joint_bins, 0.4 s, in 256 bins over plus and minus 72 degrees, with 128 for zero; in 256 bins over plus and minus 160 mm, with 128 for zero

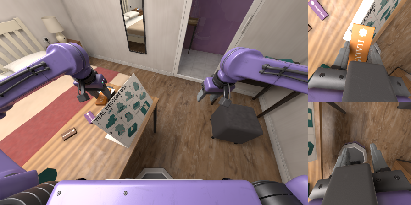R joints 156 58 42 124 -41 -92 80, 436 -240 353, 22 0 -97, -1 -100 0, 50. L joints 108 65 94 120 -41 -120 97, 449 240 357, 21 0 -98, 0 -100 0, 44. Torso joints 787. Base. Head 0 52. Camera 125 0 716, 62 0 -79, 0 -100 0

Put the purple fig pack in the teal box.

128 128 128 128 128 128 128 135 128 128 128 128 128 128 128 110 128 128 128 132 128 128
